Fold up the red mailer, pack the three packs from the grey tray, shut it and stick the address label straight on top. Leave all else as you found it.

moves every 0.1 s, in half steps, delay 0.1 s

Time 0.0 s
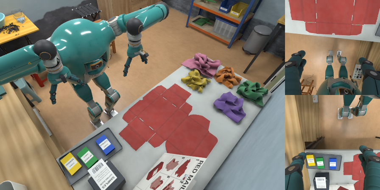C552 R416649370500600500569500572126t500425646i512574647m488574647e347613353 L494652418500600500431500428126t500575645i512426647m488426647e528607482

hold
R500494500 L500494500
R500482500e503494494 L498482500e505506493
R500468502e505482495 L498464502498500500500e506502489
R500456502498500498500e505476495 L500452502498500498500e502490490
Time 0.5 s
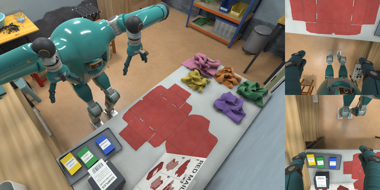C552 R416646371500600500570500572126t500425646i512574647m488574647e348612352 L493649418500600500430500428126t500575645i512426647m488426647e528608482

R498448502e507472495 L500450502e498482491
R498450502e504466499 L498452500e495474495
R500460500e502464500 L500460500500500500500e494470499
R500460500e500462502 L500458502e494468501
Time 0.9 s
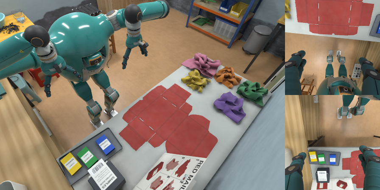C552 R416635371501600499570500572126t500425646i512574647m488574647e349606352 L493638418501600499431500428126t500575645i512426647m488426647e528604480

R500458502e497460504 L500458500e491464502
R500458502e499460504 L498458500e489464504
R500458500498500500500e499462504 L498458500e487462506
R500460500e499464506 L500462500e486464508
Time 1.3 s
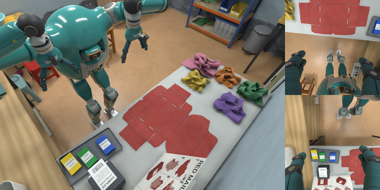C552 R416626371501600499570500572126t500425646i512574647m488574647e349597352 L493628418501600499431500428126t500575645i512426647m488426647e526596481

R500470500500500500500e499472504 L502470500e486472508
R502480498502500502500e499478504 L502482498e484476507
R503490496502500502500e504488503 L503490496500500500500e487484506
R505506497504500503500e507508495 L503508496504500503500e496506499
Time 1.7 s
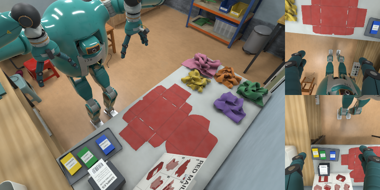C552 R416619371501600499569500572126t500425646i512574647m488574647e349590354 L493622418502600499431500428126t500575645i512426647m488426647e522589482

Re507510495 L503510496
hold
hold
hold
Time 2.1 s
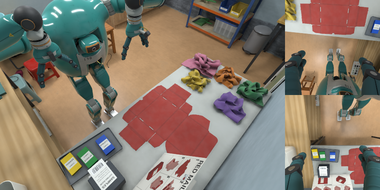C552 R416621370500600501569500572126t500425646i512574647m488574647e350591353 L494624418500600501431500428126t500575645i512426647m488426647e522590482

R498498500 B502501500
B512507500
B525515500
B537522500
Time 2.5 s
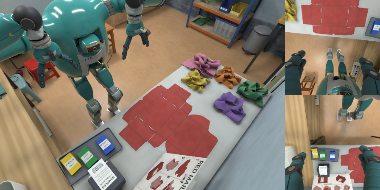C552 R418620370500600501569499572126t500425646i512574647m488574647e352591353 L496623417501600500431501428126t500575645i512426647m488426647e524589481

B542525501
B539523501
B529517500
B515508500
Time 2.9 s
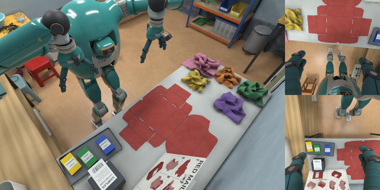C552 R440621365499600501569500572126t500425646i512574647m488574647e371591348 L518624412500600501431500428126t500575645i512426647m488426647e543590477

hold
hold
hold
hold
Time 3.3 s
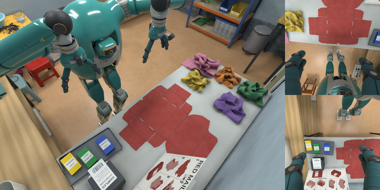C552 R441620364500600501569500572126t500425646i512574647m488574647e375591347 L518623412500600500431500428126t500575645i512426647m488426647e547589476

hold
hold
hold
L498500500
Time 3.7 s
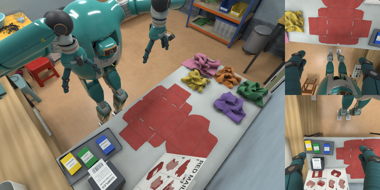C552 R441620364500600501569500572126t500425646i512574647m488574647e375591347 L519624412500600500431500428126t500575645i512426647m488426647e547589476

hold
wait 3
R500500500
hold
hold
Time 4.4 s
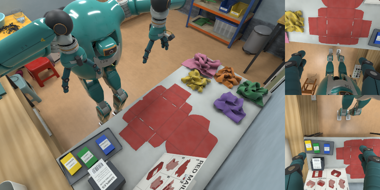C552 R441620364500600501569500572126t500425646i512574647m488574647e375591347 L519624412500600500431500428126t500575645i512426647m488426647e547589476

hold
R529526479498484500500t500501500i500499500m500499500e515502495 L529524489498484500500t500498500i500502500m500502500e503494515
R558550456494466499500t500510500i500490500m500490500e537514489 L557548479496466499500t500490500i500510500m500510500e510502522
R569560450494460501500t500512500i500488500m500488500e550528483 L570558477494458501500t500488500i500512500m500512500
R570562453494460501500t500511499i500489499m500489499e554534484 L567558479494460501500t500489500i500511500m500511500
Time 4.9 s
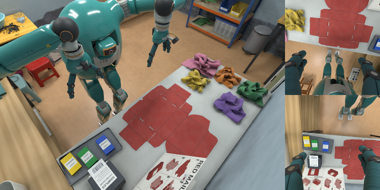C552 R447626360500600499560501580125t500428646i512570647m488570647e379592346 L524629409501600499440500420124t500571646i512430647m488430647e548589478

R570560455492460498500t500508499i500490499m500490499e551532488 L567554481492460498500t500492500i500511500m500511500
R568558456492460498500t500506500i500489500m500489500 L567556483492460498500t500494500i500511500m500511500
R567560458492460498500t500506500i500488500m500488500 L566560484494460499500t500495500i500511500m500511500
R567560460492460498500t500506500i500488499m500488499 L566556486494460499500t500494500i500511500m500511500
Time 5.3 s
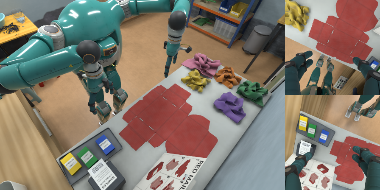C552 R462639349500600495533505594097t500441645i512555646m488555646e391600343 L539642405501600495467495406097t500559646i512445647m488445647e550596481

R567560462492460498500t500507500i500488494m500488494 L563556488492460498500t500493500i500511500m500511500
R566560464494460499500t500508500i500487489m500487489 L563558490492460498500t500492500i500511500m500511500
R566560466494460499500t500509499i500488486m500488486 L563558492492460498500t500491500i500512500m500512500e507540505
R564562466492460498500t500509495i500496493m500496493 L560558494494460499500t500491500i500510500m500510500
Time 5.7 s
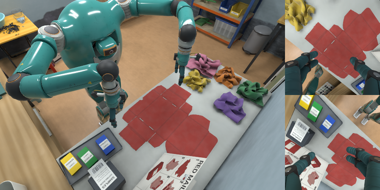C552 R477652341503600491504509600072t500449646i512538641m488539641e402608342 L554654402504599491497491400076t500551646i512458647m488458647e552602482

R563560468492460498500t500509492i500498495m500498495 L558558495494460501500t500491500i500505500m500505500
R561560469492460498500t500510489 L558556495492460498500t500492500i500503500m500503500
R561560471492460498500t500505493i500499498m500499498 L558558497492460498500t500494500
R559562471492460498500t500503495 L557560499494460499500t500493499i500508499m500508499
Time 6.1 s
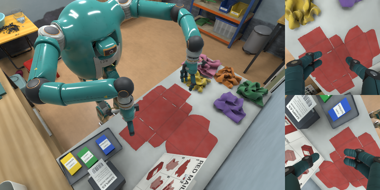C552 R490665334506599488475513596053t500462638i512532632m488532632e413615343 L567667401507599488527486405056t500540646i512467647m488467647e553610482

R556562472494460499500t500502496 L555558499494460499500t500497500i500501500m500501500
R554562474494460499500t500503498i500499500m500499500 L551558498494460499500t500493499i500504499m500504499
R554562474493460496500t500503501i500496499m500496499 L549560499494462499500t500498500i500497500m500497500
R552564474493462496500t500501499i500500499m500500499 L547560501494466499500
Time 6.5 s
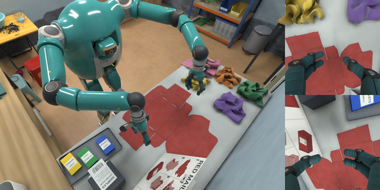C552 R503679327510599486447517583049t500466631i512532631m488532631e423621347 L579680400512598486555482418046t500534646i512471647m488471647e552617480

R538568475494470499500t500500498i500501500m500501500 L538560501494474499500
R525572478496482499500 L528562501496484499500i500499500m500499500
R512574478498492500500 L522564502498492500500
R504572480 L516562501
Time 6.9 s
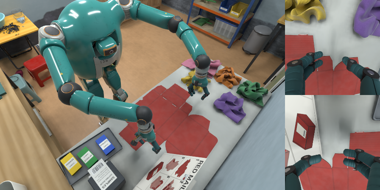C552 R511694322514598486430520569047t500467630i512531631m488531631e432629352 L588693401514598486570480431047t500533646i512468647m488468647e550625477

R498560491e508524510 L508552502
R498546500498500498500e501518504 L499540504
R497534504 L495528505
R495528503 L495520503
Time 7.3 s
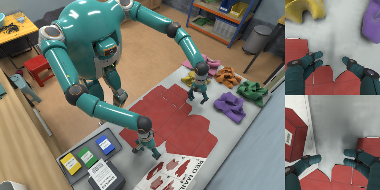C552 R512707320515598485430521568047t500467630i512532631m488532631e435635355 L590705401515598485571479432047t500533646i512468647m488468646e548631475

R498516502 L498512502
hold
hold
R495504505 L495502505
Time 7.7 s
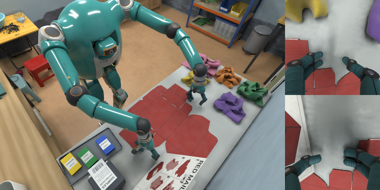C552 R511711320515598485430521568047t500467630i512532631m488532631e435637356 L589707402515598485570479432047t500533646i512469646m488469646e548632475

R490508510 L489500512i500499501
R483504515 L482500521i500498501m500498501
R475502524 L473500525
R468502530 L468500530i500497501
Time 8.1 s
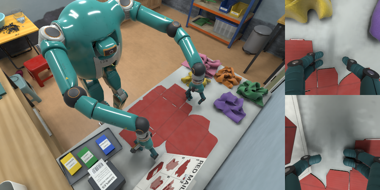C552 R509711322515598485430521568047t500467630i512531630m488530630e431637354 L587707404515598485570479432046t500533646i512470646m488469646e550631479

R463504532 L465502532
R466504530i500501500m500502500 L468502530
R470504527m500502501 L472502529i500497500
R478504520m500503501 L479502522
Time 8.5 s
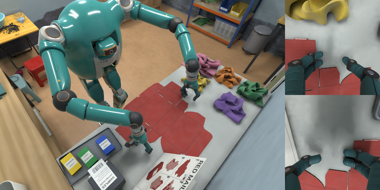C552 R502711329515598485430521568046t500467630i512531630m488530630e422637349 L580707411515598485570479432047t500533646i512469647m488469647e553630489

R483502513i500502501 L487502514
R493500505 L493500505i500497500m500498500
R498494500m500503501 L500494500
R500476498m500503501 L502474498
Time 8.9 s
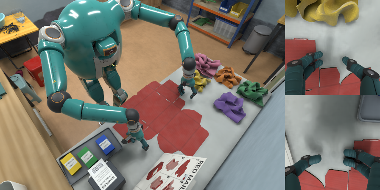C552 R499711332515598485430521568047t500467630i512532631m488531630e418637348 L577707414515598485570479432047t500533646i512468646m488469647e554629493

R501456504 L501456496500494500500i500500501m500499500
R489456545497500495500i500499500m500499500e476472487 L478468489499468504500i500502500m500501500
R472468588493500493500 L451490480496442509500
R464476609493500493500 L439500478496430511500
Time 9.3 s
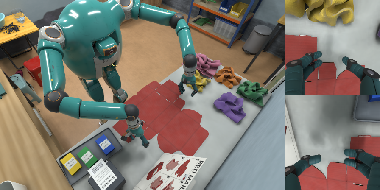C552 R498704336516597484430523568049t500467630i512532631m488534631e416633346 L575701413515598486577480440049t500533646i512467647m488467647e555626492

R466476612493500493500 L441502478496426511500
R468476612493500493500 L441502478496426511500
R470482612493500493500 L441502478496426511500
R475494615494500491500 L439500478496426511500
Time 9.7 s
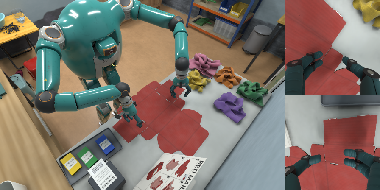C552 R491698360522595478432531566048t500467630i512532631m488532631e410632345 L562701408514599491598485490048t500533646i512468647m488468647e553629487

R479506616492500490500 L439500478496426511500e489508471
R486516615491500492500 L441502480496426511500
R490522614491500492500 L443504481496428511500
R491526610493500493500 L445514477496440509500
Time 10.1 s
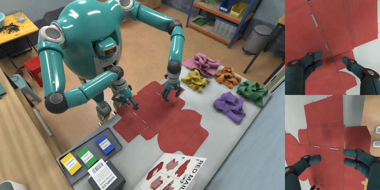C552 R486699385529592472434540564048t500467630i512532631m488532631e418639349 L548701403510599493590494544048t500533646i512468647m488468647e551631480

R493530600493500493500 L452526474496454507500
R498542571 L466538477499474504500
R504550544498500498500 L479542482500492502500
R504536519 L492528490
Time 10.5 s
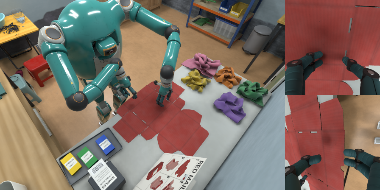C552 R485706405533589467436547561048t500467630i512532631m488532631e430651359 L538706399507600494569499572048t500533646i512468647m488468647e547637474

L498516500
R502502498 Li500497501
Lt500498500
Li500496502
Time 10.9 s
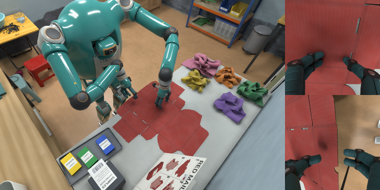C552 R486710408534588467437547561048t500467630i512532631m488532631e431654362 L537708397507600494569500572048t500534645i512471645m488468647e545638473

Li500495502
Lt500497500
R503498496 Li500494503
hold
Lt500496500i500493503
hold
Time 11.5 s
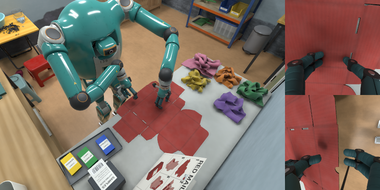C552 R486710408534588467437547561048t500467630i512532631m488532631e431654361 L537708397506600494569500572048t500534645i512471646m488468647e546638473

Li500492503
R504510499 Lt500496500
R509528498 Li500491503
R514532492500502500500
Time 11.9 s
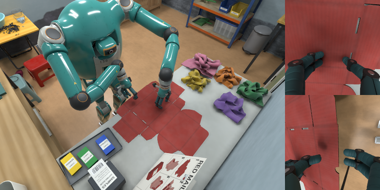C552 R486711408534588467437547561048t500467630i512532631m488532631e431654362 L537708397506600494569500572046t500533646i512471646m488468647e546638473

R520518483 Li500490503
R523506478 Li500489502
R520498480
R513490486502500500500 Lt500498500i500488502
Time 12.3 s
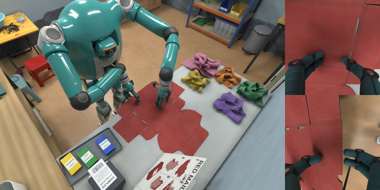C552 R490716405533588467437547562048t500467630i512532631m488532631e431654362 L537708397506600494569501572045t500532646i512471646m488468647e546638473

R508478491504500503500
R507468493507500507500 Lt500499500
R510462490512500513500 Li500487503
R515460485517500518500i500500499m500499499
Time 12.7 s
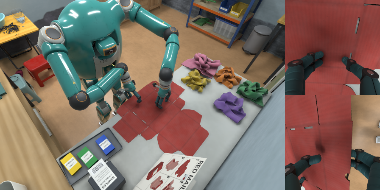C552 R492711403531590469436544563048t500467630i512532631m488533631e431651360 L537708397506600494569500572045t500532646i512470646m488468647e546638473

R523458478520500520500
R530462471520500522500i500497498 Lt500500499i500486503
R539466467522500523500m500495498 Lt500501500
R542474461524500523500i500494498m500494498 Li500486502
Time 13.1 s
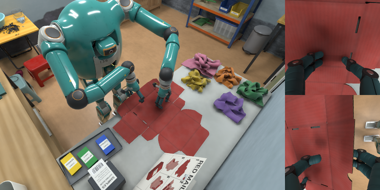C552 R495704399517597482431525568052t500467630i512536631m488536631e432644357 L537707397506600493569501572045t500531645i512470646m488468647e546638473

R545486460524500525500m500493498 Li500485502
R545496460519502520500i500494498 Lt500502500
R544502462511502508500m500494498
R539508467i500495499m500494498
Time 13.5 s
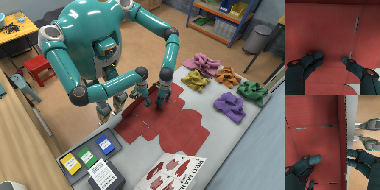C552 R503701392500600498429502570049t500467630i512533630m488534631e437640358 L537708397506600493569501572046t500531645i512468646m488468647e546638473

R532514470
R525518474m500494499 Lt500501501
R518518481 Lt500501501
R511514486
